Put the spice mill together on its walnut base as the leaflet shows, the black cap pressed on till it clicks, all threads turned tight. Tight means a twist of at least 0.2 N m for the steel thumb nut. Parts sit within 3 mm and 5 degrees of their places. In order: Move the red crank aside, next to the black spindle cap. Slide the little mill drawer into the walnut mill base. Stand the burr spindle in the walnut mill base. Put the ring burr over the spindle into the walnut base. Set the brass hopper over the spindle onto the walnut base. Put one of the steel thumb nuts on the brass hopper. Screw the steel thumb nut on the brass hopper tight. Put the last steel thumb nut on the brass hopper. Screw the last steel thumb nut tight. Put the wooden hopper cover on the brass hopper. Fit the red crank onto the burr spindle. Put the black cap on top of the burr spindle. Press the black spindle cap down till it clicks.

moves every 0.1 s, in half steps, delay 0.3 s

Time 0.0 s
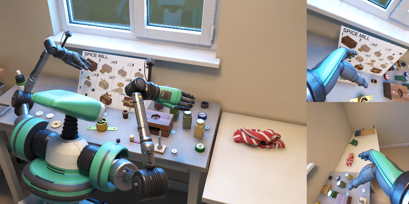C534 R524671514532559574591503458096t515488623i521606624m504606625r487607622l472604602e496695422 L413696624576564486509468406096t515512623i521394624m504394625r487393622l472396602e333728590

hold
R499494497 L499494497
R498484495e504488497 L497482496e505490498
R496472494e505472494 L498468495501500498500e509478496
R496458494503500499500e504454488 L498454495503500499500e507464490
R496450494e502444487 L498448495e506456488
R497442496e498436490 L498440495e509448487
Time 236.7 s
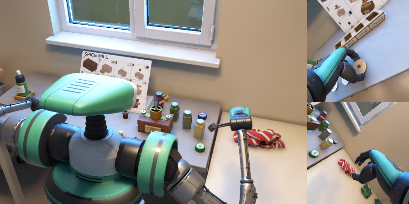C534 R585701503531589533499465594033t515523624i524571625m506571625r490540566l479539560e565710393 L369760584501600500469500405051t515486624i524420625m507419625r490460563l479461557e336679488

hold
Lr500499497l500499498
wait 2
Lr500499499l500499499
hold
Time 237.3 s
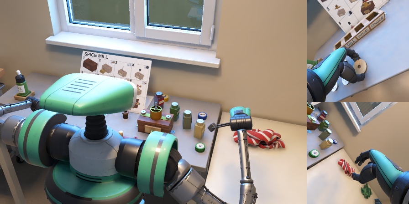C534 R585701503531589533499465594033t515523624i524571625m506571625r490540566l479539560e565710393 L369760584501600500469500405051t515486624i524421625m507420625r490459558l479460553e336679488

hold
L507476499500502500500r499499499l500499499
L519450498
L551426497500506500500
L582422493500510500500
L606424491500512500500
L616432492500512500500
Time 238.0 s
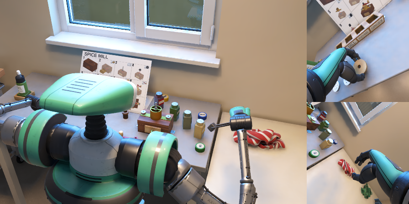C534 R585701503531589533499465594033t515523624i524571625m506571625r490540566l479539560e565710393 L371755584500600500468500405051t515487624i524421625m507420625r490458556l478458551e335678487

L621442492500514500500
L623446493500514500500
L624450492500514500500
L626452491500514500500e543500565
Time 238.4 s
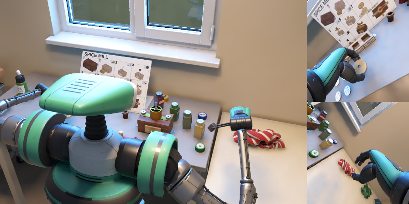C534 R585701503532589533499465594033t515523624i524571625m506571625r490540566l479539560e565710393 L387742582501600500462500407051t515487624i524421625m507420625r490458556l478458551e336678489

L627458489500514500500e548498565
L629460490500514500500e558494570
L629462490500514500500e565494570
L628462492500516500500e570492565
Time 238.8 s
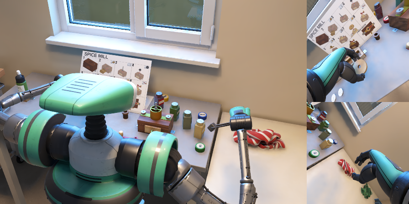C534 R585701503532589533499465594033t515523624i524571625m506571625r490540566l479539560e565710393 L415731581500600500453500412051t515487624i524421625m507420625r490458556l478458551e343679500

L628464492500516500500
L629468490501514498500
L631472491501514498500
L631470491500514500500e596486549
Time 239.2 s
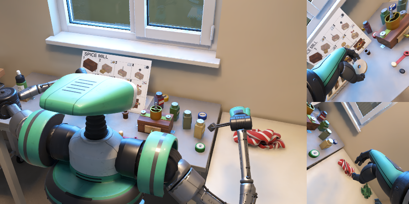C534 R585701503532589533499465594033t515523624i524571625m506571625r490540566l479539560e565710393 L441723579500600500444500417051t515487624i524421625m507420625r490458556l478458551e355677514

L632472492502514501500e606482543
L631478491502514501500e609486533
L626482491501514498500e607490524
L613490491501512498500
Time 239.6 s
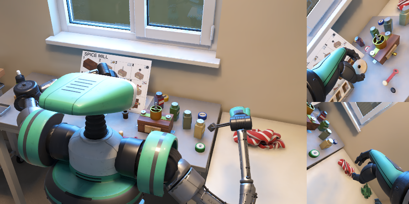C534 R585701503532589533499465594033t515523624i524571625m506571625r490540566l479539560e565710393 L468717578501600499436500423051t515487624i524421625m507420625r490458556l478458551e374676526

L591502493501510498500
L567508496503508499500
L537514499
L513508500501502498500
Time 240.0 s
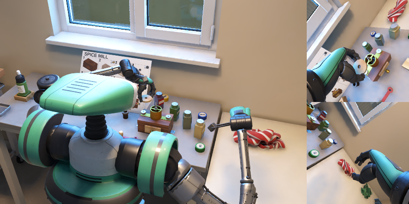C534 R585701503532589533499465594033t515523624i524571625m506571625r490540566l479539560e565710393 L493713576500600499429500430051t515487624i524421625m507420625r490458556l478458551e396673531

L500504500
hold
hold
hold
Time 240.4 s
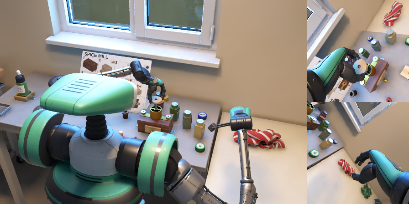C534 R585701503531589533499465594033t515523624i524571625m506571625r490540566l479539560e565710393 L503715575500600500426500432051t515487624i524421625m507420625r490458556l478458551e404674532

hold
L500502500
L499504502
L499504502
L499504502
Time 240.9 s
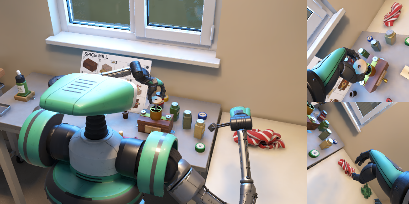C534 R585701503531589533499465594033t515523624i524571625m506571625r490540566l479539560e565710393 L503715575501600500426501433051t515487624i524421625m507420625r490458556l478458551e404675532

L499506502498500499500
L500510500
L500510500
L500512500
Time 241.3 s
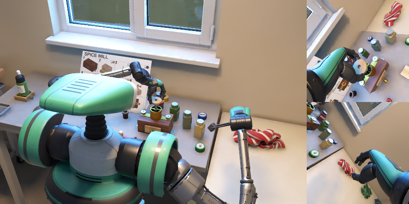C534 R585701503531589533499465594033t515523624i524571625m506571625r490540566l479539560e565710393 L503717576501600500426501433051t515487624i524421625m507420625r490458556l478458551e404675532

L500512500
L500512500
L500512500
L500512500
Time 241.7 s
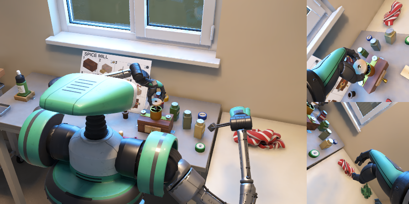C534 R585701503531589533499465594033t515523624i524571625m506571625r490540566l479539560e565710393 L503719576501600499426500433051t515487624i524421625m507420625r490458556l478458551e404676532

L498512499
L498510499
L500510500
L500510500
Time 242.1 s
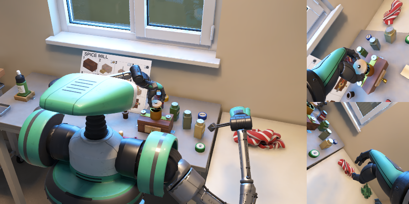C534 R585701503531589533499465594033t515523624i524571625m506571625r490540566l479539560e565710393 L503722576501600499426500433051t515487624i524421625m507420625r490458556l478458551e404677532

L501512498
L500512500
L500512500
L500512500
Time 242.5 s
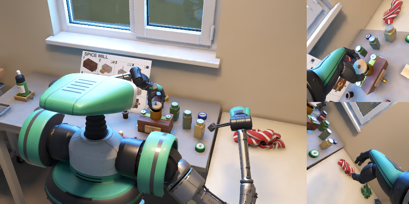C534 R585701503531589533499465594033t515523624i524571625m506571625r490540566l479539560e565710393 L503724576501600499426500433051t515487624i524421625m507420625r490458556l478458551e404679532

L501510498
L500508500
L500506500
L498506499e502494501
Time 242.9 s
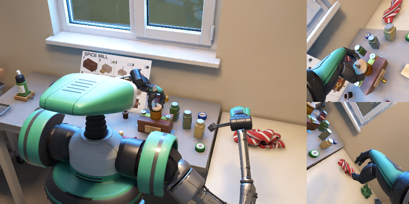C534 R585701503531589533499465594033t515523624i524571625m506571625r490540566l479539560e565710393 L503727576501600499426500433051t515487624i524421625m507420625r490458556l478458551e404680532

L498504499
L498504499
L500506500
L500506500
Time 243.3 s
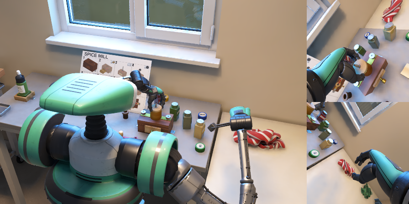C534 R585701503531589533499465594033t515523624i524571625m506571625r490540566l479539560e565710393 L503728576501600499426500433051t515487624i524421625m507420625r490458556l478458551e404680532

L500500500
hold
hold
hold
hold
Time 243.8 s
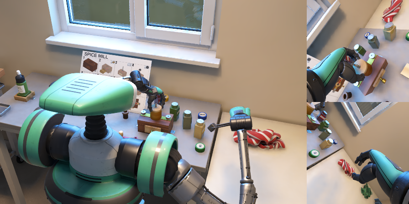C534 R585701503531589533499465594033t515523624i524571625m506571625r490540566l479539560e565710393 L503728576501600499426500433051t515487624i524421625m507420625r490458556l478458551e404680532

hold
Lt500487499i499506499m499506499r500499500
Lt500495500i500503500m500503500
Lt500501500i500499500m500499500r500501500
Lr500501500
Lt500501500i500498500m500498500
Lt500502500i500498500m500498500
Lt500504500i500495500m500496500
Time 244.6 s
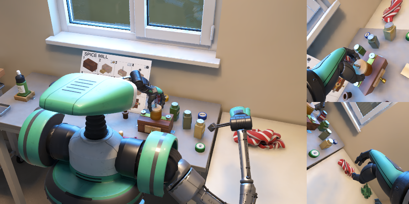C534 R585701503531589533499465594033t515523624i524571625m506571625r490540566l479539560e565710393 L503728576501600499426500433053t514488624i524420625m506419625r490457556l478458551e404680532

Lt500506500i500493500m500494500r500502503l500501501
Lr500501506l500502503
Lr500501505l501502506
L500498500l501501503
L500480500r500500502l501502503
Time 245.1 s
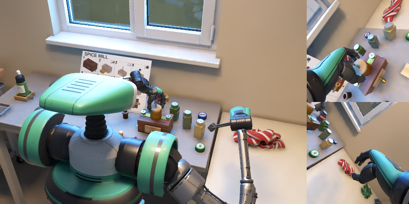C534 R585701503531589533499465594033t515523624i524571625m506571625r490540566l479539560e565710393 L503728576501600499426500433065t514493624i524413625m507413625r490459558l478458551e404680532

L500458500r500500502l501501503
L500440500r500500502l500501504
L498438499r500500502l500500502
L500454500r500500502l500500501
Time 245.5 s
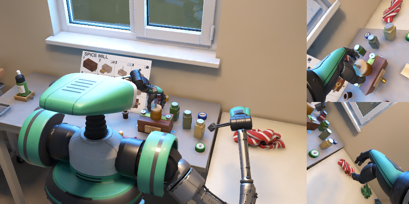C534 R585701503531589533499465594033t515523624i524571625m506571625r490540566l479539560e565710393 L503726576501600499426500433068t514495624i524412625m507412625r490460562l479461556e404679532

L500480500r500500502
hold
hold
hold
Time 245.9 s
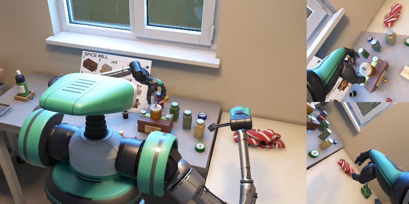C534 R585701503531589533499465594033t515523624i524571625m506571625r490540566l479539560e565710393 L503716576501600499426500433068t514495624i524412625m507412625r490460565l478461559e404675532

L494490495504510502500t501498500i500502500m500502500
L489484490505524503500t501492500i500507500m500507500
L482480482508540502500t500487500i500512500m500512500
L478486477510552503500t500488500i500512500m500512500e469502500
L473492477510558503500t500499500i500501500m500501500e465506498
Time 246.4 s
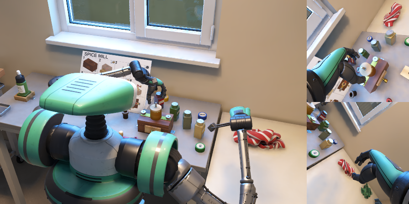C534 R585701503531589533499465594033t515523624i524571625m506571625r490540566l479539560e565710393 L502715575501600500425500434068t515495624i524412625m507412625r490460566l479461559e404675532

L473494477509560500500t500495499i499502499m500502499r500500499l500499499e465510498
L474500476507562499500t500498500i500504500m500504500r500500501l501500500
L473502475505562498500t500496500i500505500m500505500r500500501l500500501
L473502477503562499500t500500501i500500501m499500500r500500501
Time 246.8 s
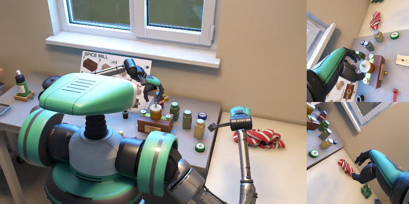C534 R585701503531589533499465594033t515523624i524571625m506571625r490540566l479539560e565709393 L499712572500600506410502457044t515483624i524424625m507424625r490460566l479461559e398675531

L472506476503562499500t500493499i499502499m500502499r500500499l500500499
L473510479502562501500t500499500i500501500m500501500r500500499l501500500
L473514479500562500500t500497500i500503500
L473518479497562501500t500494499i500505500m500504500r500500498l500499499
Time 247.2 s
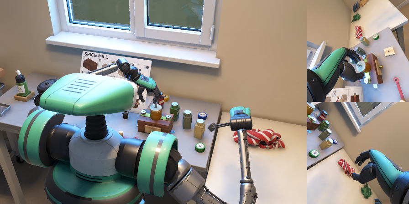C534 R585701503531589533499465594033t515523624i524571625m506571625r490540566l479539560e565710393 L493712567505599510400504504039t515481624i524426625m506427625r490460566l478461560e393679531

L473522477497562501500t500501500i501500500m500500501r500500501l500499500e521508502
L475528478498562504500i500498500m500499500r500500501l500500501
L474532480499562506500i500497500m500498500
L474540480498562508500
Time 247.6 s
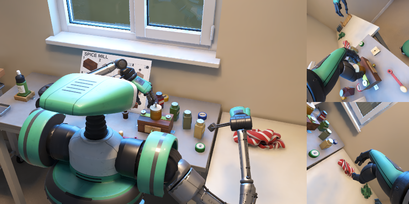C534 R585701503531589533499465594033t515523624i524571625m506571625r490540566l479539560e565710393 L488715563509599508411504545032t515476624i523429625m506428625r490460565l479461559e394684531

L474548480498562508500
L475566478497562510500
L477582479498558513500
L481596484499548511500e539522493
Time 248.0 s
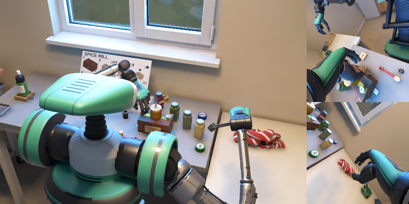C534 R585701503532589533499465594033t515523624i524571625m506571625r490540566l479539560e565710393 L483721558509600503438503578036t515479624i524428625m506428625r490460566l479461560e400685531

L486602488500536509500
L490588493502522505500
L496568495501512503500
L498540499502504501500
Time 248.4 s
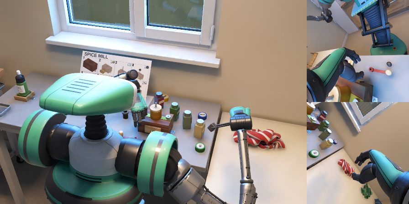C534 R585701503532589533499465594033t515523624i524571625m506571625r490540566l479539560e565710393 L478735554503600500470501595036t515479624i524428625m506428625r490460566l479461560e408690530

L500520500
hold
L500500500
hold
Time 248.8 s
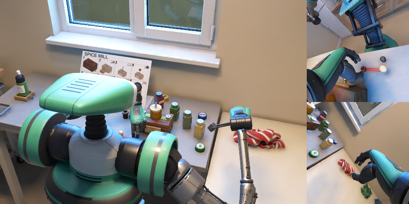C534 R585701503531589533499465594033t515523624i524571625m506571625r490540566l479539560e565710393 L476751553500600499484501599036t515479624i524428625m506428625r490460566l479461560e412695528

hold
L500500500
L500504500
L502510501
L501512503
L501510503
